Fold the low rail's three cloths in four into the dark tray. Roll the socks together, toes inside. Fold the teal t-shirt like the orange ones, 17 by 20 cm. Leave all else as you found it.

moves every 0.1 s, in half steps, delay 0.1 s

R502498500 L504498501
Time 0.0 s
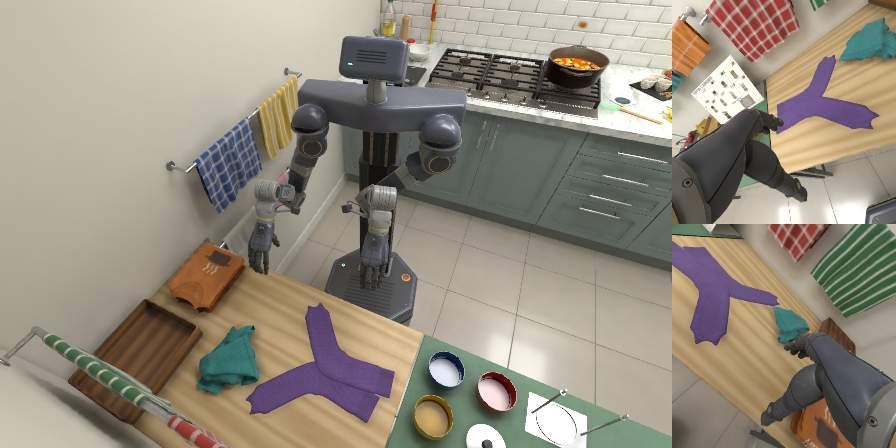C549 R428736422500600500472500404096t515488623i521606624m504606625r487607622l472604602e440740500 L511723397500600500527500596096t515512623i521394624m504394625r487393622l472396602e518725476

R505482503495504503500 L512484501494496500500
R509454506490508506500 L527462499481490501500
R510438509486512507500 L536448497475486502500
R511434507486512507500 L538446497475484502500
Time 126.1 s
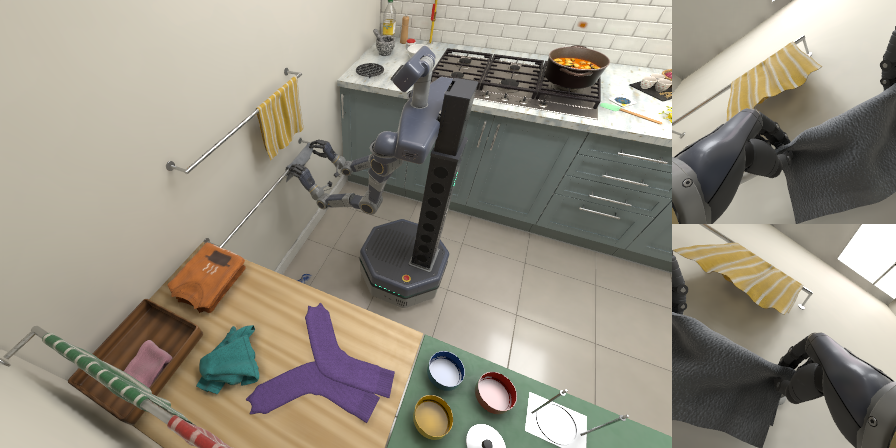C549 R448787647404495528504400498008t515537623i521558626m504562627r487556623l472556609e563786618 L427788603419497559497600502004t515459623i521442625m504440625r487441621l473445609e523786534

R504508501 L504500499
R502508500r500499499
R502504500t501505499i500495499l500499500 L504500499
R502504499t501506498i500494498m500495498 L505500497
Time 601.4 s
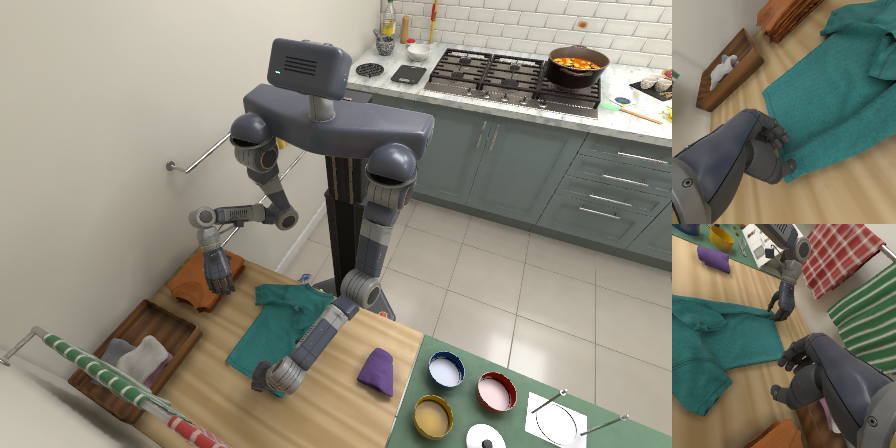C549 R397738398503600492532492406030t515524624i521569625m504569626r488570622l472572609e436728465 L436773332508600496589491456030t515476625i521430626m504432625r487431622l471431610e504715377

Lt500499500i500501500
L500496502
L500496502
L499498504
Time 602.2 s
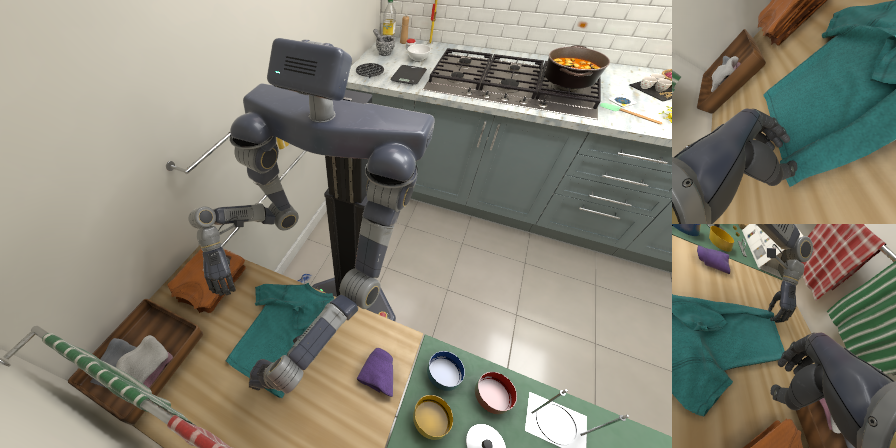C549 R397738398503600492532492406030t515524624i521569625m504569626r488570622l472572609e436728465 L434771333508600496589491456031t515476624i521430625m504430625r488430621l472428609e503715377

L497482503
L495482505
L495480505
L497480503
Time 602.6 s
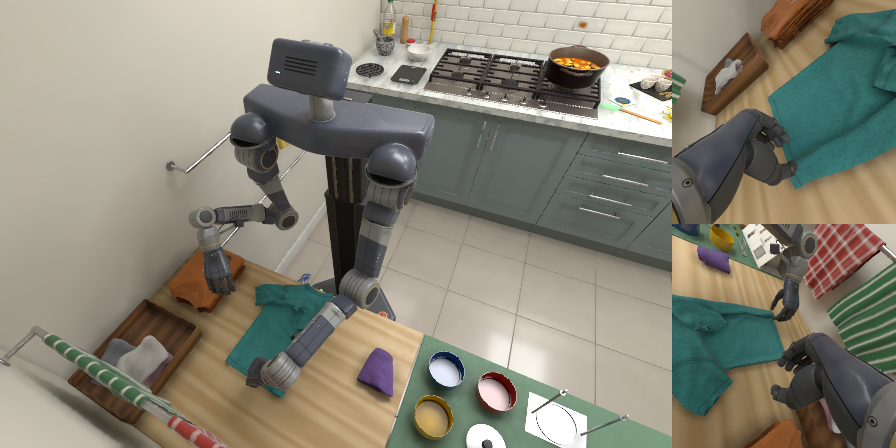C549 R397738398503600492532492406030t515524624i521569625m504569626r488570622l472572609e436728465 L433768334508600496589491456031t515476624i521430625m504430625r488430621l472428609e503715377

L497482503
hold
hold
hold
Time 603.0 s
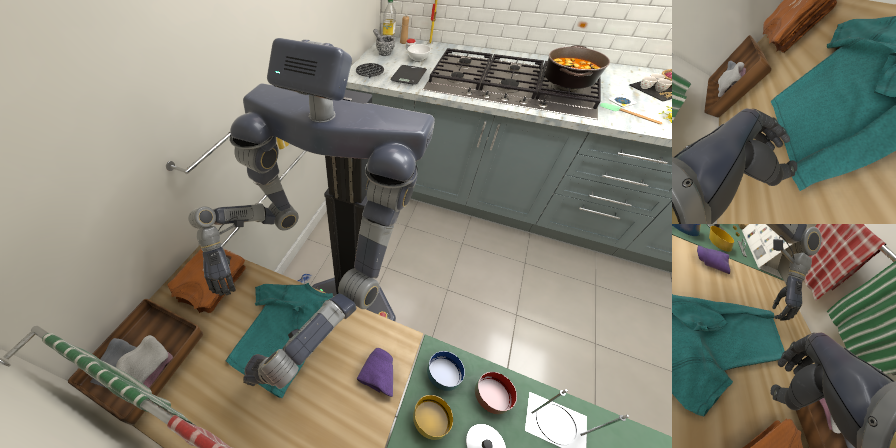C549 R397738398503600492532492406030t515524624i521569625m504569626r488570622l472572609e436728465 L432765334508600496589491456031t515476624i521430625m504430625r488430621l472428609e502715376

R500506477500490500500t500504500i500499500m500499500r500497500l501497500 L511490523501500502500
R495514453502480500500t501512498i500494499m500496499 L521484547
R495518445501478502500t500505499i500498499m500498499r500498500 L525484554501498502500
R495518445500478502500t501512497i500493499m500496499 L524482552503498505500
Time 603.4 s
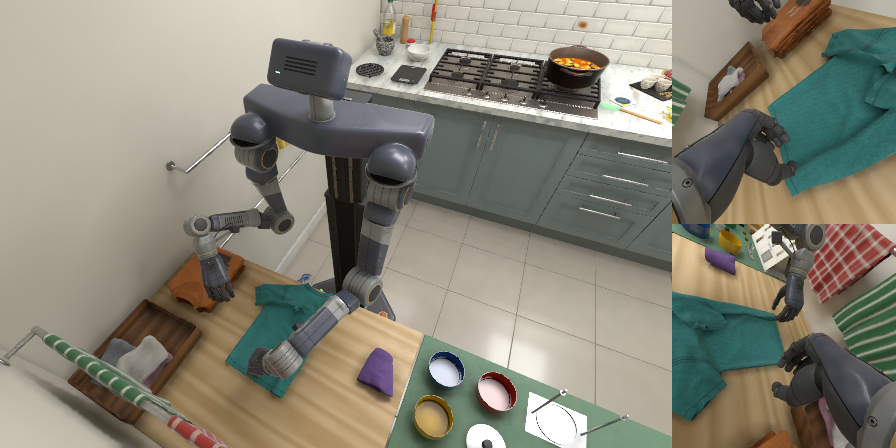C549 R396741391503600493541493409020t516531623i521565625m504567625r488567622l473570610e433729461 L435763340507600496590492456031t515476624i521430625m504430625r488430621l472428609e505718380

R495516447500478500500t499495501i500502501m500500501 L524482552
R495516447500478500500m500501501 L524484553501500502500
R495518447500478502500 L524484553501498502500
R495518447501478502500 L524482552503498503500
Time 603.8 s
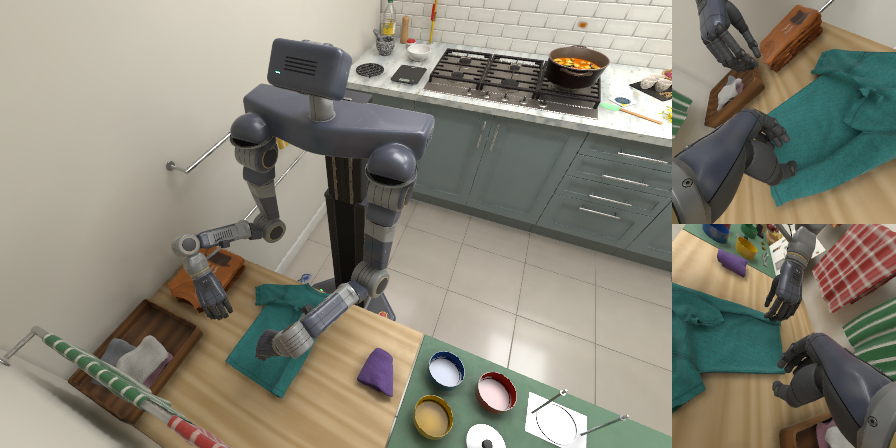C549 R395745379504600494556493418023t515529624i521566625m504567625r488567622l473569610e425728450 L440759352504600498590496457031t515476624i521430625m504430625r488430621l472428609e512723390

R495516445501478502500 L524482552503500503500
R495516445500478502500 L524484552503500503500
R493516447500478500500 L524484552503498503500
R494516451500478500500 L520484552501498502500
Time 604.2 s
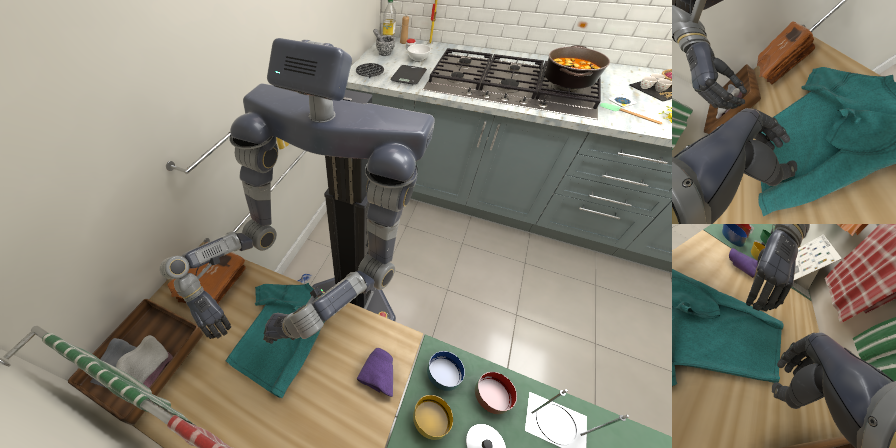C549 R394749367504600496570495429025t514527624i521567625m504567626r488567622l473569610e419725440 L445755363501600500591499458031t515476624i521430625m504430625r488430621l472428609e517727399

R500516467500484502500 L497494553
R506516485500492502500 L474506553
R508516494498494500500 L463512555
R505516495498494500500 L463512557
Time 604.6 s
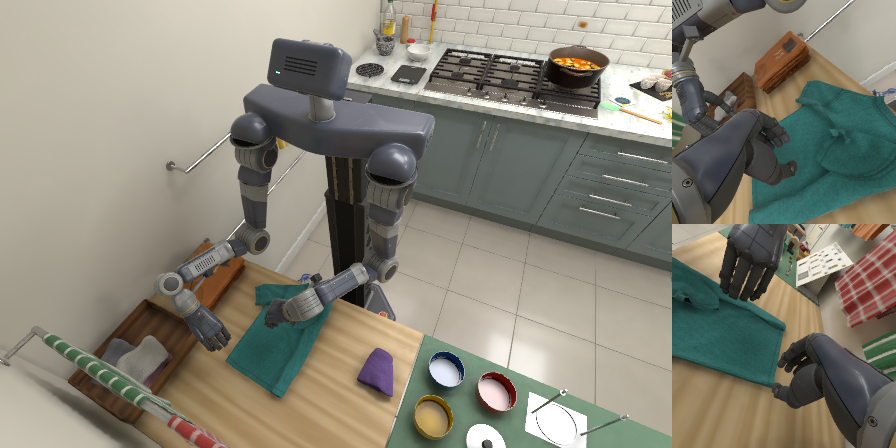C549 R394753360504600497577495437025t514527624i521567625m504567626r488567622l473569610e414722433 L442755375500600500591500459031t515476624i521430625m504430625r488430621l472428609e521728405

R506516493500494500500 L463512555
R508516494500492500500 L464512553501500502500
R508516494500492500500 L464512553
R508516494500494502500 L464512553
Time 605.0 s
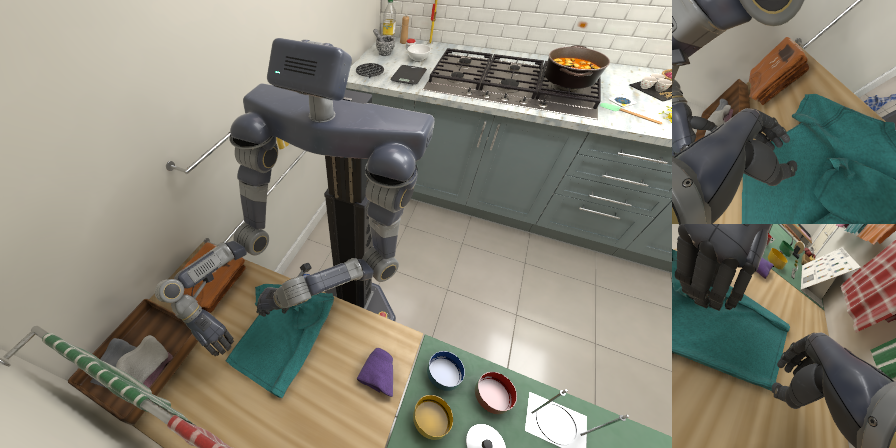C549 R395757358505600497581495441025t514527624i521567625m504567626r488567622l473569610e414721432 L434758387500600500591500459031t515476624i521430625m504430625r488430621l472428609e521728407

R508516494500494502500 L463510555
R508516494500492500500 L463512555
R506516491500492500500 L465512555
R506516493498494500500 L466512553
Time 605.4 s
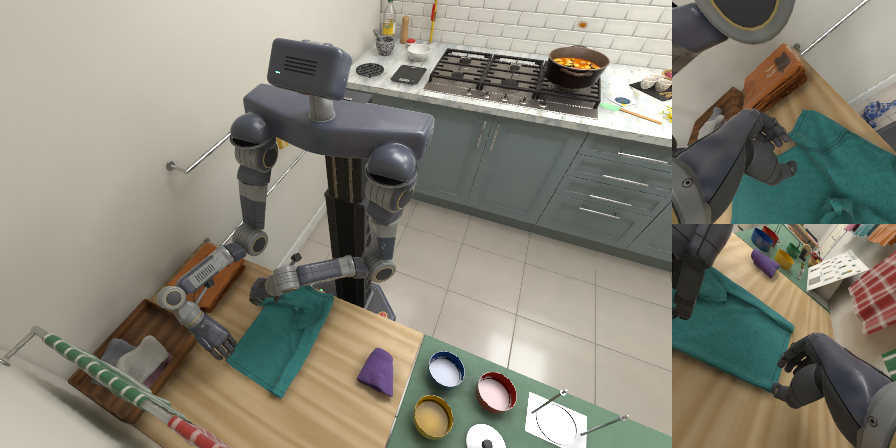C549 R396761357504600498584495446025t514527624i521567625m504567626r488567622l473569610e413721431 L425761399500600500591500459031t515476624i521430625m504430625r488430621l472428609e519728406

R508516494500494500500 L464510553
R508514494500494500500 L467510549
L482506530
R502502500 L495500511
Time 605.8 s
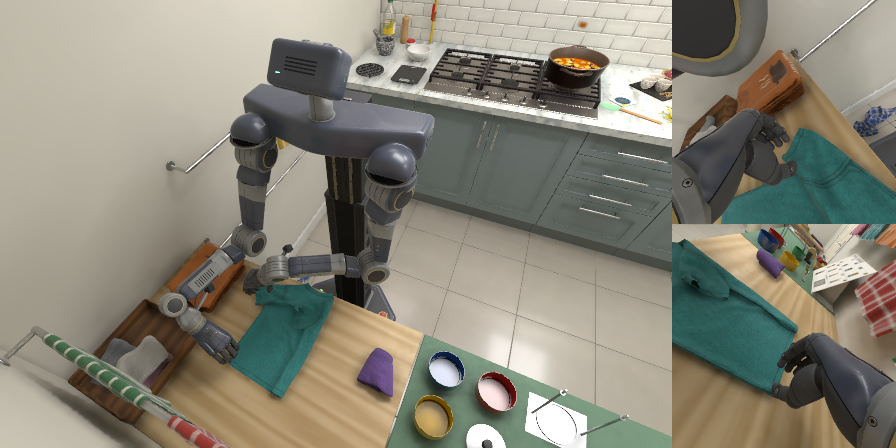C549 R397765355505600498586495449025t514527624i521567625m504567626r488567622l473569610e413720429 L417763409500600500591500459031t515476624i521430625m504430625r488430621l472428609e515727404

hold
hold
hold
hold
R501504502500498500500 L499506504
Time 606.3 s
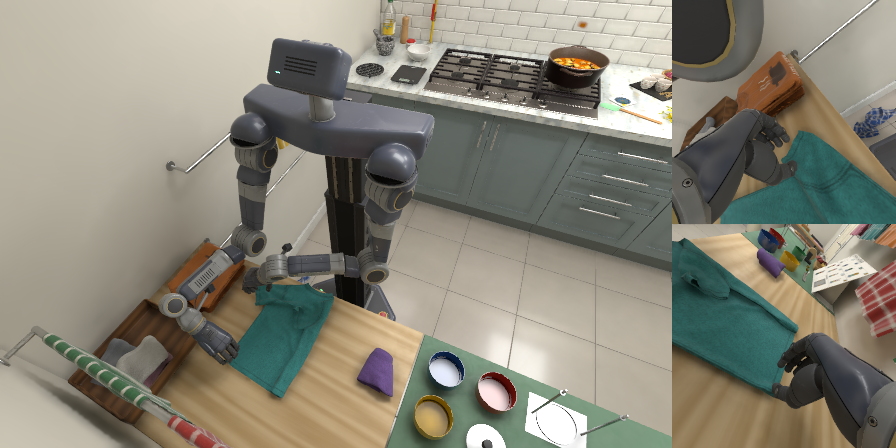C549 R397765355505600497586495449025t514527624i521567625m504567626r488567622l473569610e413720429 L417763410500600500591500459031t515476624i521430625m504430625r488430621l472428609e515727404

R503510503 L498514508500502500500
R504512501500498500500 L496518509
R505512503500496500500 L496516509498502500500
R505512503 L496516509
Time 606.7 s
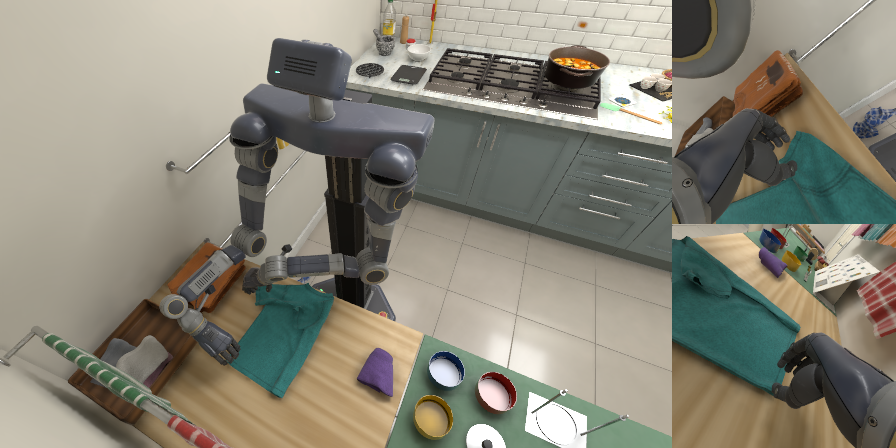C549 R398767355505600498587495451025t514527624i521567625m504567626r488567622l473569610e412720429 L416766411500600500591500458031t515476624i521430625m504430625r488430621l472428609e514727404

R503512503500498502500 L496516509500502500500
R503512503 L497516512
R505512503500498500500 L496516509500502502500
R503512503 L499516506
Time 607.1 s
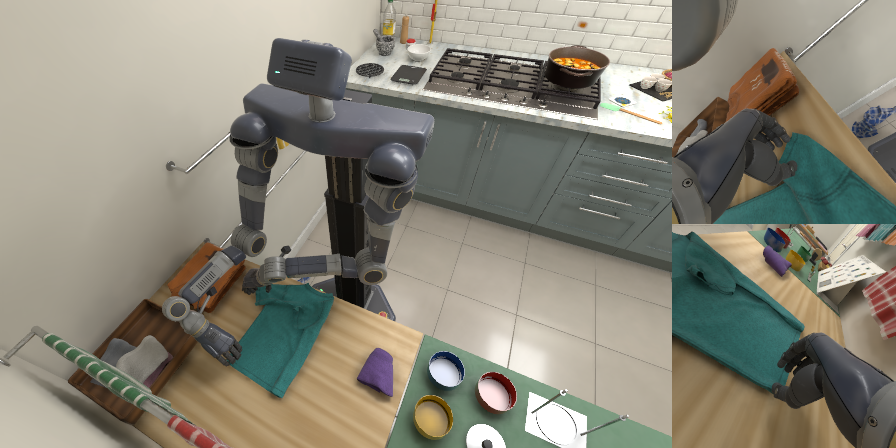C549 R398770356504600498588495452025t514527624i521567625m504567626r488567622l473569610e413720429 L415770413500600500590500457031t515476624i521430625m504430625r488430621l472428609e513727403

R502512500 L501512502
R502512500 L502512500
R502512500 L502514500
R502512500 L502514500500500500500
